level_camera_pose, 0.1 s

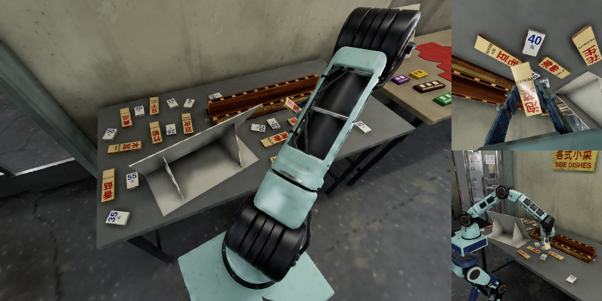R 314 538 625, -51 82 28, -30 14 -94, 41. Base. Camera 1459, 0 80 60, 100 0 0
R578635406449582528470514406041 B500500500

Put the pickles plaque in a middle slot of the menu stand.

R568629418441565548447514416029
